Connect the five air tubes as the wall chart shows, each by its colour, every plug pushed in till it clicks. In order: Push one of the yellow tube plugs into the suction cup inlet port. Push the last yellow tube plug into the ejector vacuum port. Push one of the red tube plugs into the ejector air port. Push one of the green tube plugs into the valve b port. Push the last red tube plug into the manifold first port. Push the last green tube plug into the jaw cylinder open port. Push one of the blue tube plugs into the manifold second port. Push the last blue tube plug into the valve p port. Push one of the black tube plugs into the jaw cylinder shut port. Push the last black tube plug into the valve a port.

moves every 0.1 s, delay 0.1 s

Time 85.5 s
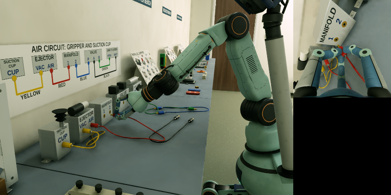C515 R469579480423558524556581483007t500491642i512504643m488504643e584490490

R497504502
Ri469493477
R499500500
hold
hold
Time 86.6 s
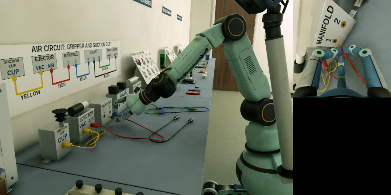C515 R467580481422558524555581483007t500491642i512504643m488504643e581491490

R495499502
R493499503
R494500503500500501500t500503499
R495500502
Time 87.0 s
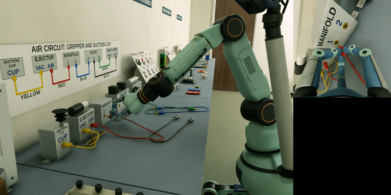C515 R465580482422558523555582483007t500491642i512504643m488504643e580492490

R495500502
R495500502
R495500501t500502499
R495500501i468493476
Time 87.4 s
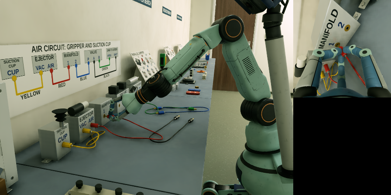C515 R463580482422557523555582483007t500491642i512504643m488504643e579492490

R495500502
R494500502
R492500502i469494477m531494478
R491500503t500501500i470494478
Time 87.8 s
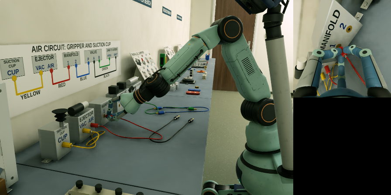C515 R461580483422557523555582483007t500491642i512504643m488504643e577493490

R491501503
R491501503
R491501503
hold
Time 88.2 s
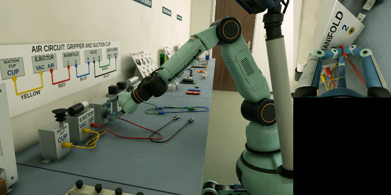C515 R459580483422558523555582483007t500492641i512505642m488505643e576494489

R495501502t500511492i476488484m524488483
R497501501
R500501501
R502501500t500510494i475489483m525489482
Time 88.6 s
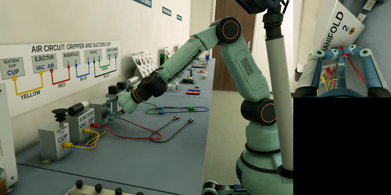C515 R459580483422557523555582483006t500493640i512504642m488504643e576494489

R502500500
R502500500
Ri475491483
hold
Rm526491482
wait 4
Rt500505497i486495492m514495492
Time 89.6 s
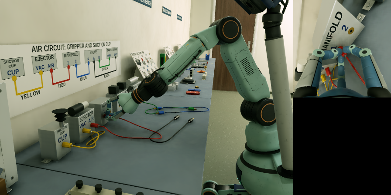C515 R459580483421557524555582483007t500492641i512503643m487503643e576493489

Rt500501500i499500500m501500500
Rt500498500i502501500m498501500
Rt500497500i503502500m497502500
hold
hold
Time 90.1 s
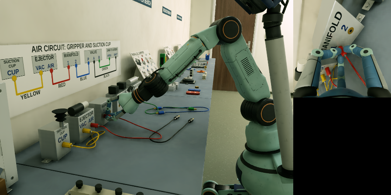C515 R460580483422557524555582483013t500489641i515505643m484505643e577493489

Rt500498500i501501500
Rt500493503i503504502m498503502
R503496499t500491504i504505502m497505502
R509490497t500492504i504505503
R515485496t500495503m498504502
R520481497499502500500t500497501m498502501
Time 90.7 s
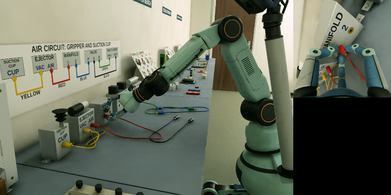C515 R461578483422557524555582483026t500480645i519510645m481509645e579492490

R522484501497506499500
R523491506494512499500t500499500m499501500
R524496513491518500500
R526499518490523500500
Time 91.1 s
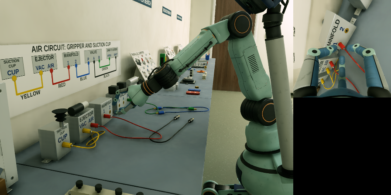C515 R471572483424559528553581474030t500477646i520511647m480511646e587488492

R528500521489527499500
R530501522488529499500
R531501523488531500500
R530501523490532499500
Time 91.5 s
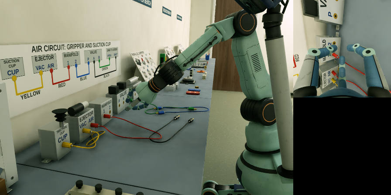C515 R484571493438565544536574443031t500477646i520511647m479512646e592487493

R530501524490533499500
R530501524491534499500
R530500524491536498500
R530500524492537498500
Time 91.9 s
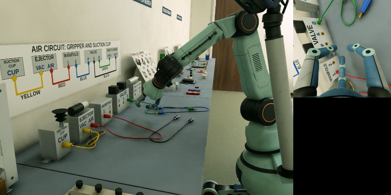C515 R498572503463573558503563423031t500477646i520511647m479512646e594486494

R530501525493537498500
R529501525493538497500
R528501525494540496500
R529500526495541495500
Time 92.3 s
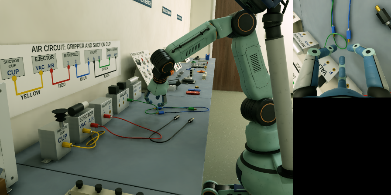C515 R512572514499580559461554426031t500477646i520511647m479512646e591487494

R529501526495542494500
R529501527496542493500
R529501527496542491500
R530501528496544490500
